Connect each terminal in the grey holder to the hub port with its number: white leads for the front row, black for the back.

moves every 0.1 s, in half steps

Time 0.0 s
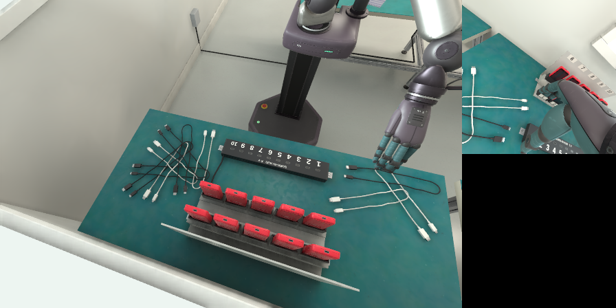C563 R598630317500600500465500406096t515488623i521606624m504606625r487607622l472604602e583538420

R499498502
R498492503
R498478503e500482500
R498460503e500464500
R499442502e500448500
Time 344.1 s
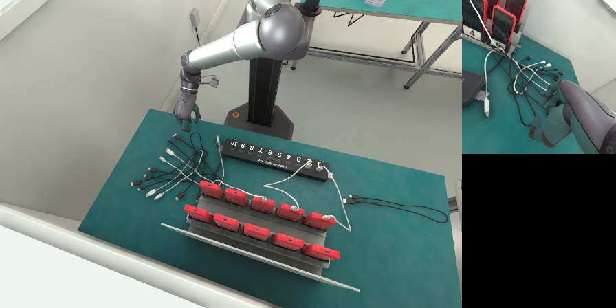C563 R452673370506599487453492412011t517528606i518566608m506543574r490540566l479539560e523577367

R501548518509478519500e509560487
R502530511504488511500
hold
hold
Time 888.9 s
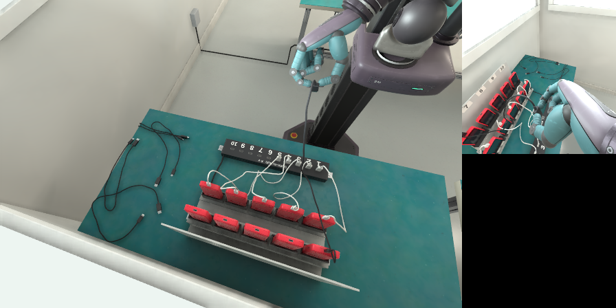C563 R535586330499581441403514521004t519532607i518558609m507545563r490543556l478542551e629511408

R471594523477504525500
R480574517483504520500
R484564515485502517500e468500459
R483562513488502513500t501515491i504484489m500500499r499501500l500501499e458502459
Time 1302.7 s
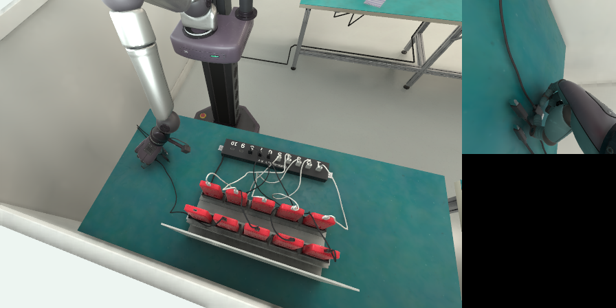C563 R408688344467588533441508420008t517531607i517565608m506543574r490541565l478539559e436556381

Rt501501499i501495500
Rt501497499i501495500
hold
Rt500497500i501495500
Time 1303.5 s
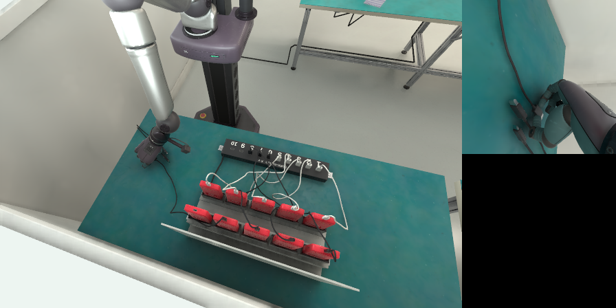C563 R408688344467588533441508420008t518529606i518560608m506543574r490541565l478539559e436556381

Rt500504499i500496498m500500497r500500498l501501498
Rt500505499r500500497
Ri501496499m500500497l501501497
Rm500500497r500500497
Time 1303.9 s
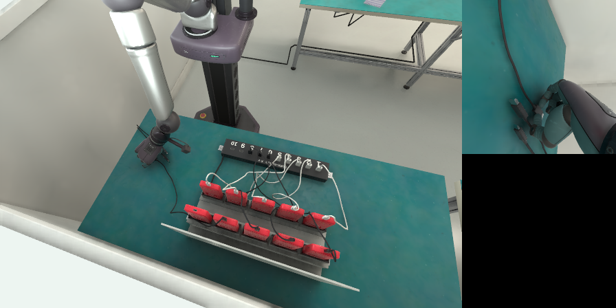C563 R408688344467588534441508420004t518532606i518559607m506543571r490541563l479540557e436556381

Rm500500497r500500497l500500498
Rt500503499i500495499m500500497l500500498
Rm500500497r500500497l500500498
Ri501495498m500500497l500501498
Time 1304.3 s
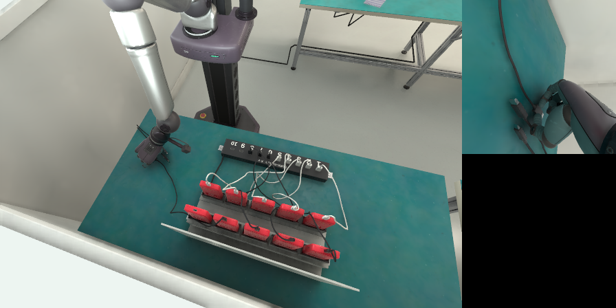C563 R408688344467588534441508420004t517533606i518560608m506543567r490541559l479540554e436556381

hold
Rm500501498r500501499l500501499
R500504503
R493502492
R486498482
R480498470
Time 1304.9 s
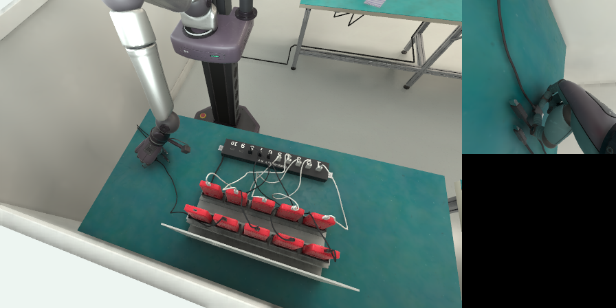C563 R408688344467588534441509420004t517532607i518559608m506544564r490542558l478541553e436556381

R474498464
R473502463
R474504464t500502498i500497499m500500501
R482504474
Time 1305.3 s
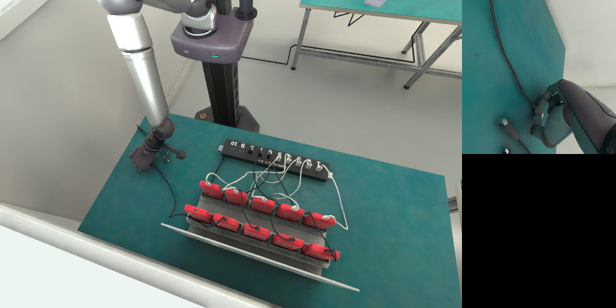C563 R404688338467588534441509420004t517532607i518559608m506544564r490542558l478541553e434558380

Rt500501499i500498500r500500501l500500501
Ri500499500r500500501l500500501
Rt500499500i500501500m500500499r500500499l500500499
Rt500497500i500504500r500500499l500500499
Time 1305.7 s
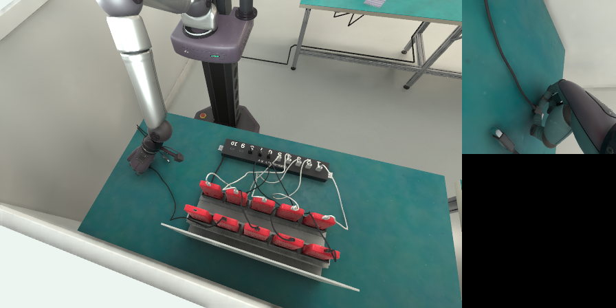C563 R403688336467588534441509420005t517532607i518559607m506544565r490542559l478541553e434559380

Rt500495500i499506500
Rt500493501i499510501m500499504r500499504l500500502
Rt500494501i498511502m500499507l501497503
Rt500499500i498510502m500499507l501498504
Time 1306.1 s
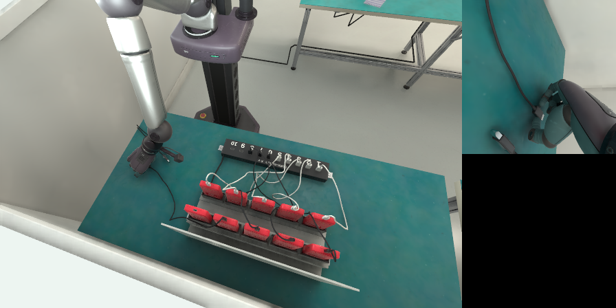C563 R403688336467588534441509420014t517524607i518564606m506543568r490541561l478540554e434559380

Rt500502499i499509502m500500505r500500502l500500502
Ri499507502m500500503r500500502l500500502
Rr500500502l500500502
Ri499504503r500500502
Rr500500502l500500502
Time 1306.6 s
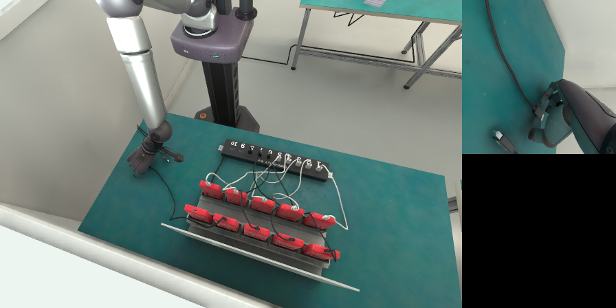C563 R403688336467588533441508420015t517526606i517569607m506543574r490540565l478539558e434559380

Rm500500501r500500502
Ri499503503l501500501
R498504503500500503500i500502502
R499504504501500516500t500502499i500499500m500500499r500500499
R502508504501498533500t500504499i500497499m500500497r500500497l500500497
R504508505501498546500
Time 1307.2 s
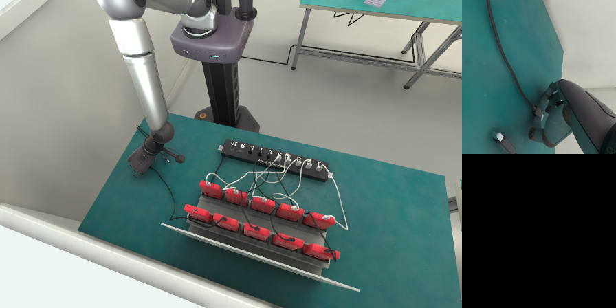C563 R402688336462586533441505419012t517528606i517568606m506543573r490540565l479539559e436560378

R506510505502500548500i500498500m500500497r500500497
R506508505500500537500m500500497r500500497l501501498
Rt501501500i500498500m500500497l501501498
Rt502501501m500500497r500500497l500501498
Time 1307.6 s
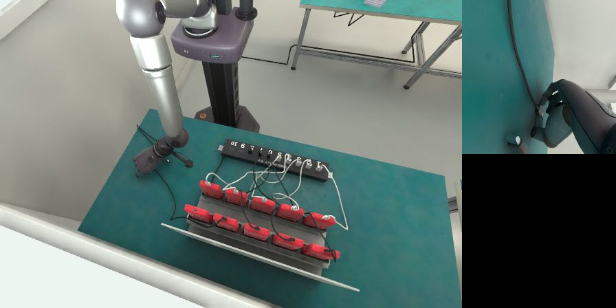C563 R403688336445576534441493419009t515530604i517567607m506543569r491540561l479540555e445566373

Ri500497500m500500497l500500498
Rt503502501m500500497r499501498l500500498
Rm500501498l500501498
Rt503502501i500498500m500501498r499501499
Ri500497500r500501499
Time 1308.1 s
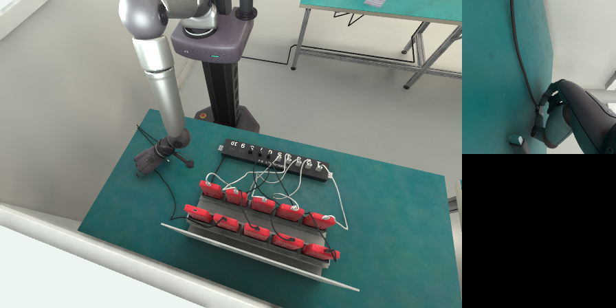C563 R403688336443575534441492419008t515531605i518565607m506544565r490542558l478541552e446567373

Rt503502501r500501499
Rt503503500
hold
R499506504
hold
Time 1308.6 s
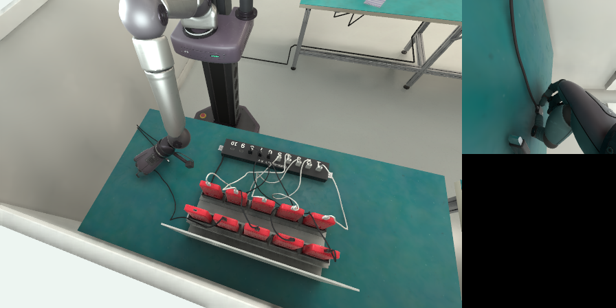C563 R403688335443575533441492419007t515532605i518564607m506544564r490542558l478541552e446567373

R499504504
hold
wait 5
R499494504
R499482504
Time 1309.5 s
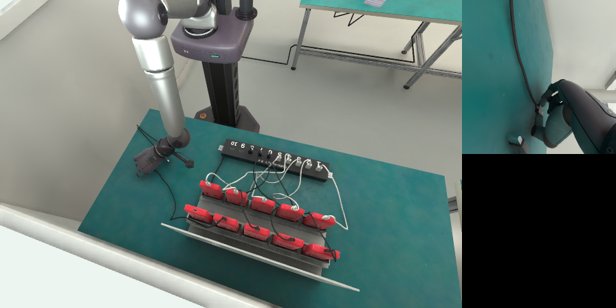C563 R403688336444575534441492419006t516533605i518563607m506544564r490542558l478541552e446567373

R499472504t502503500i500498499
R499464502i500499500
R500460503t500500501m500500501r500500501l500499501
R499460502m500500502r500500502l500499502
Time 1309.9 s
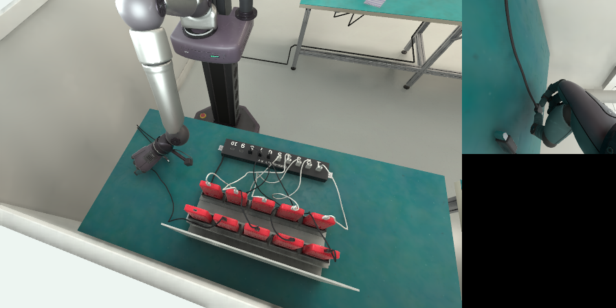C563 R402683336443575533442492419005t517534606i518563607m506544565r490542558l478541553e446563374

R500468503i500498500m500500503
Rt500502500r500499501
Rt500502499r500499501l501500501
hold
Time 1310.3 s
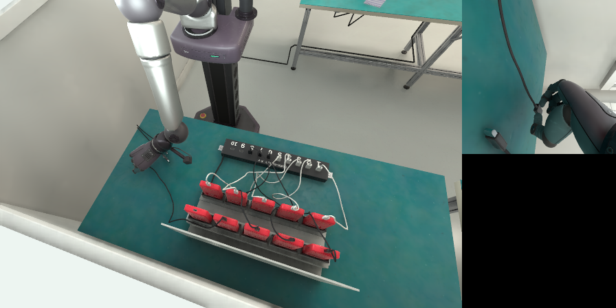C563 R403680336443575534442492419004t517534606i518562608m506544567r490541560l479540554e446560376

Rt500502499m500500501
hold
R500492500t500503499i501497499
R500452490500502497500t500505498i501495498m500500499
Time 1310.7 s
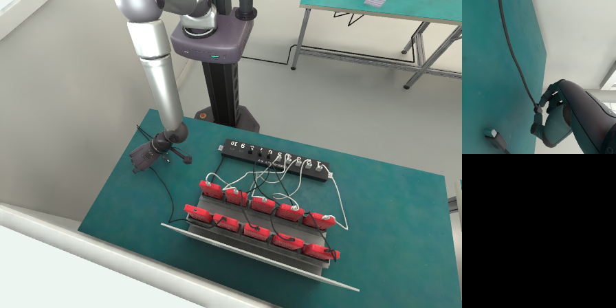C563 R403680336443575534442492419003t517534606i518562608m506544568r490541560l479540555e446559376

R500408480498504493500t500508496i501492496m500500498r500501498l500501498
R500368473497506488500m500500497r500501497
R500350470495506486500m500500497
R501342468496506485500r500501498l500501498
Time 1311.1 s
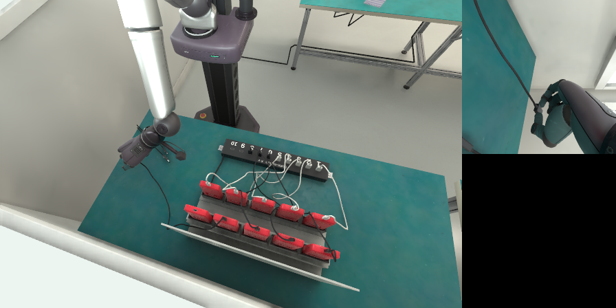C563 R403662332448579534439494421003t517535605i518562608m506544565r490542558l478541553e444548384

R502340467496506485500m500501498r500501498
R502340467496508485500
R504342468495508486500
R508342469495508486500
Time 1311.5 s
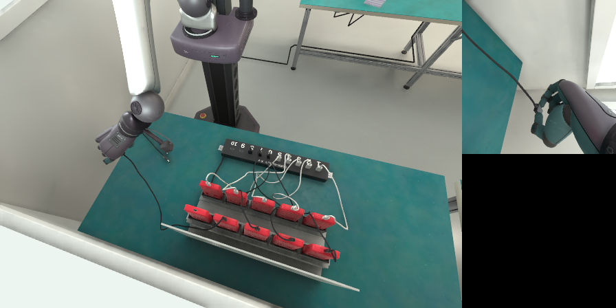C563 R404638326456583534436497424003t517535605i518562607m506545563r490543556l478542551e443535396

R514342471495508486500
R522344474493510485500
R527344477490514483500
R534346480484520478500
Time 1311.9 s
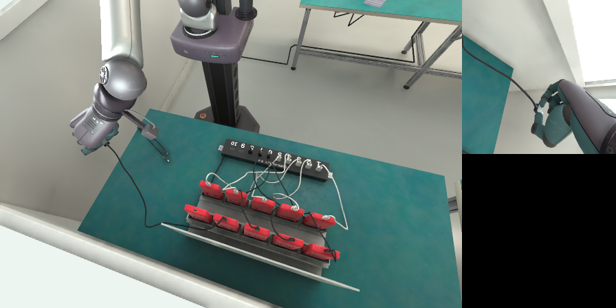C563 R407615322464587532431499427003t517535605i518562607m506545563r490543556l478542551e443528405

R539346484478526476500
R547348487475530477500
R554350490473532475500
R559352494472532477500
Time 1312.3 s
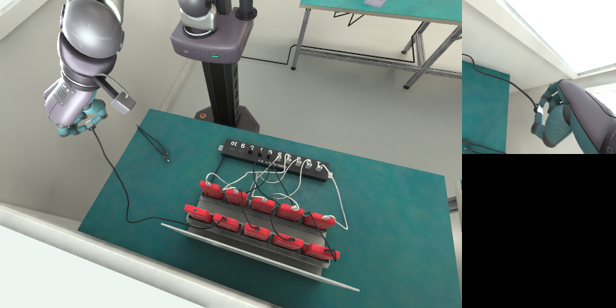C563 R415592319480595525421499439003t517535605i518562608m506545563r490543556l478542551e444523411

R564352495469532477500t501509496i502490495
R562352496468532479500t501507497i502492496
R565352496467532481500
R564354497469532482500i501492496
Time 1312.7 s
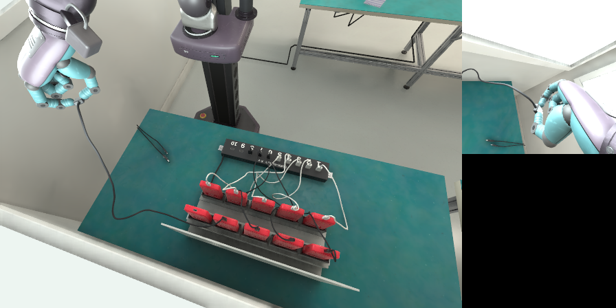C563 R425570317493599511412499453003t517535606i519562608m506545563r490543556l478542551e447521416

R567356497467532483500
R570364499466532485500t501508496i501491496
R576374504465532487500t501510495i502490495
R587390510465530487500t501512494i502488494
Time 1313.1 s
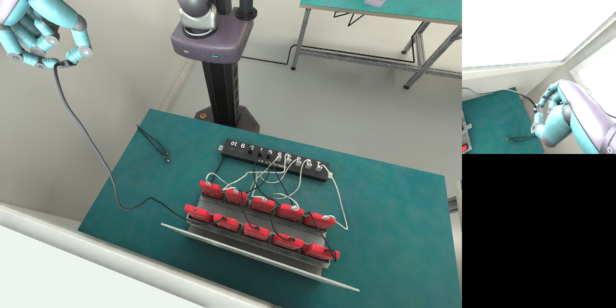C563 R436550316501600493405499469003t517535606i518561608m506545563r490543556l478542551e451520416

R597406517464528488500t501508496i502492496m500500499
R608424522464526491500
R617440527464524491500
R630460533463522493500
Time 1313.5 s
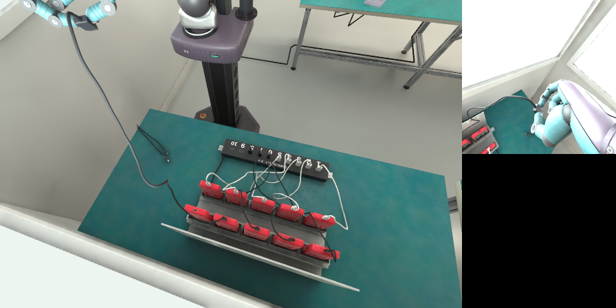C563 R453538318504597475402499482003t517535606i519561608m506545562r490543556l478542551e456518419

R638476539463520493500
R644490544462520494500
R645502549464520496500
R638516552462520497500
